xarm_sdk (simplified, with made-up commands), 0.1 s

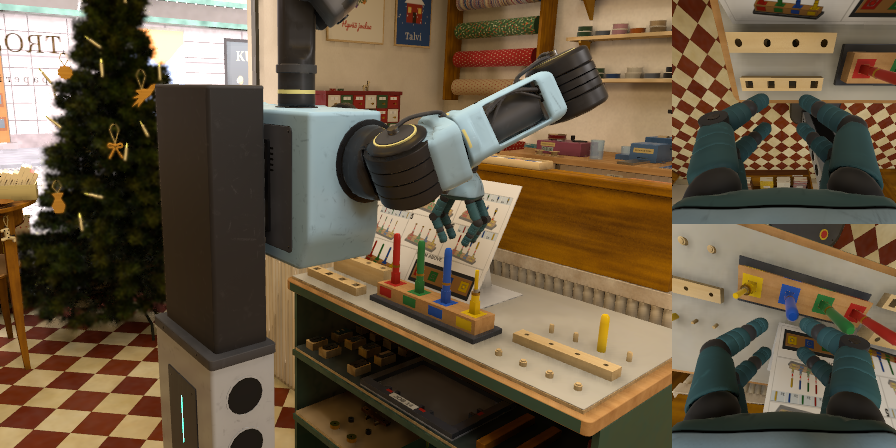R 421 -38 190, 0 0 -100, -26 96 0, 32, tips 19 -24 131, 19 24 131, -19 23 131, -19 -23 131. L 370 282 195, 0 -1 -100, 0 -100 1, 30, tips 18 23 131, 19 -23 131, -19 -23 131, -19 23 131. Base. Camera -482 -801 481, 59 77 -23, 79 -61 1
right.set_servo_cartesian([421.4, -38.4, 190.2, 180.0, 0.1, -164.7])
right.set_gripper_position(241)
right.move_thumb(18.8, -23.8, 131.0)
right.move_index(18.6, 24.0, 131.4)
right.move_middle(-18.6, 22.8, 130.5)
right.move_ring(-18.6, -23.0, 130.8)
left.set_servo_cartesian([370.5, 281.9, 194.5, 179.6, 0.0, 0.2])
left.set_gripper_position(229)
left.move_thumb(18.1, 23.0, 130.6)
left.move_index(18.6, -23.3, 131.1)
left.move_middle(-18.6, -22.6, 131.3)
left.move_ring(-18.6, 22.8, 131.2)
base.move(0.0, 0.0, 0.0)

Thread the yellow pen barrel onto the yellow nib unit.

right.set_servo_cartesian([436.4, -70.2, 192.7, 180.0, 0.0, -140.2])
right.move_thumb(18.9, -23.7, 131.0)
right.move_index(18.6, 24.6, 131.4)
right.move_middle(-18.6, 24.2, 131.5)
right.move_ring(-18.6, -23.8, 131.1)
left.set_servo_cartesian([370.8, 281.7, 194.4, 179.6, 0.0, 0.2])
left.set_gripper_position(228)
left.move_thumb(18.1, 23.8, 130.5)
left.move_index(18.6, -23.3, 131.2)
left.move_middle(-18.6, -22.4, 131.2)
left.move_ring(-18.6, 23.1, 131.2)
